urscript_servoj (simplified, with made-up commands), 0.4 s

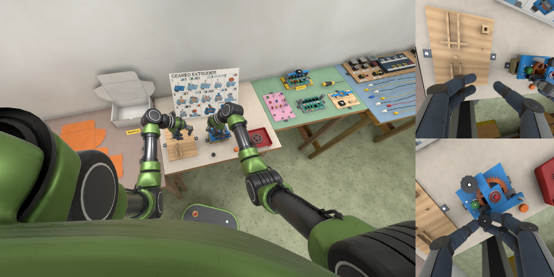R joints -26 23 67 35 -75 110, 545 69 117, -1 -4 -100, 2 -100 4, 14, tips 0 -17 145, 12 17 146, -12 11 145. L joints 19 -1 97 53 -87 99, 491 232 137, 11 -22 -97, 43 -87 24, 29, tips 0 24 145, 12 -23 146, -12 -23 146. Torso joints 826. Base. Head 13 63. Camera 94 16 962, 44 10 -89, 22 -98 0
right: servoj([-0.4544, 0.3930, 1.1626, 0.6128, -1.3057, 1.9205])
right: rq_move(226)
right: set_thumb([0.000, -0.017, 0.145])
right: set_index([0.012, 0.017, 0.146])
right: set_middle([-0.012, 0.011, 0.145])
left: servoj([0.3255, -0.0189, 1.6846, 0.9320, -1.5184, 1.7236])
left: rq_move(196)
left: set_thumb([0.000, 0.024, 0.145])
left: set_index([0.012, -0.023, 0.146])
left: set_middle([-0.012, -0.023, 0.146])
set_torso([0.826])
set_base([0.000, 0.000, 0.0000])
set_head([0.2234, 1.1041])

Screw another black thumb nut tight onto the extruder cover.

right: servoj([-0.5320, 0.2877, 1.3149, 0.1309, -0.9421, 2.9232])
right: rq_move(255)
right: set_thumb([0.000, -0.015, 0.145])
right: set_index([0.012, 0.014, 0.145])
left: servoj([0.3230, -0.0181, 1.6842, 0.9305, -1.5167, 1.7254])
left: rq_move(197)
left: set_thumb([0.000, 0.024, 0.146])
left: set_index([0.012, -0.023, 0.147])
set_base([0.000, 0.000, -0.0004])
